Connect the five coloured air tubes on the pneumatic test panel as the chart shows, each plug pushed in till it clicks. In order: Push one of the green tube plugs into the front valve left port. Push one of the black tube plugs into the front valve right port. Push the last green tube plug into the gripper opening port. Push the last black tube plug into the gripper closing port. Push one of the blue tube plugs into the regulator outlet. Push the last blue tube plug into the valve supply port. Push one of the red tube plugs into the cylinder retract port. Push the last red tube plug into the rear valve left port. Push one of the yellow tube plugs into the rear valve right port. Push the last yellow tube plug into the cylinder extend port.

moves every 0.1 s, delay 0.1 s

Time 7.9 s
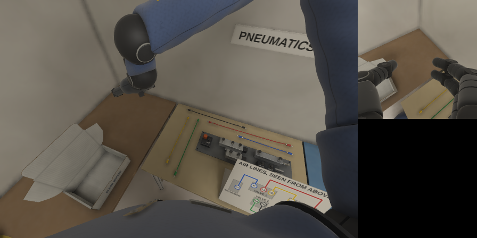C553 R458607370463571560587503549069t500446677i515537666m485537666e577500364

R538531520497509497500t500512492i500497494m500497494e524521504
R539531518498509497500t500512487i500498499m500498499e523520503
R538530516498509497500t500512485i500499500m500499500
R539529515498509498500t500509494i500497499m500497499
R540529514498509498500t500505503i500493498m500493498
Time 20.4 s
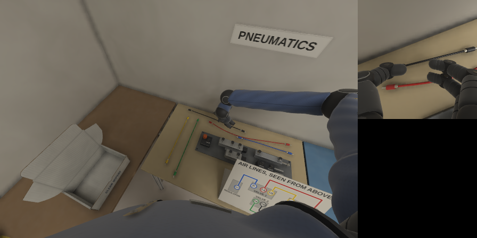C553 R587717409533587537561510422042t500467658i515532660m485531660e648595335

R475497503505525511500
R477497503505523512500
R478496503505523513500
R480495503504523515500
R480494504502523515500
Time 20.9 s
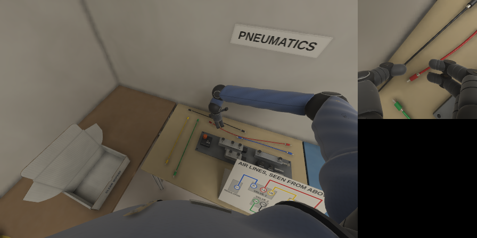C553 R575716411528591531518527405042t500467658i515532660m485531660e642601337

R481494503500522515500e498502500
R481494504498522515500e497492506
R482494505497523515500e498491506
R483494504496524514500e497498504
R484495503496524513500e495497505
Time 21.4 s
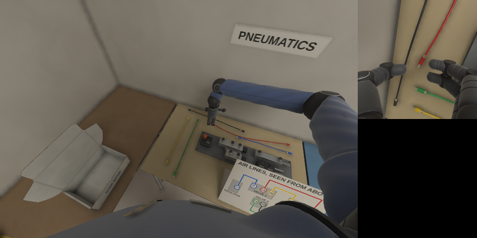C553 R565715413513597520471523407042t500467658i515532660m485531660e640599339

R485495504496524511500e495492507
R486496504496524510500
R487499503497525509500
R489501502498526507500
R490501503498527506500
